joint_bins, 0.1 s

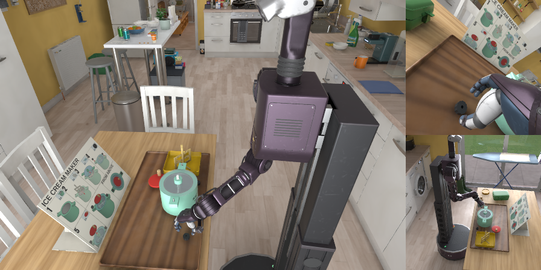R joints -1 -1 -48 81 -37 -66 72, 351 46 59, 0 0 -100, 97 -23 0, 47, tips 13 9 104, 20 69 105, 6 69 105, -8 34 55, -17 33 50. Torso joints 853. Base. Camera 164 677 956, 14 -82 -56, -99 -16 -2

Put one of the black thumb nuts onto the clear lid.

128 128 128 128 128 128 128 149 128 128 128 128 128 128 128 128 128 128 128 128 128 128 128 128 128 128 128
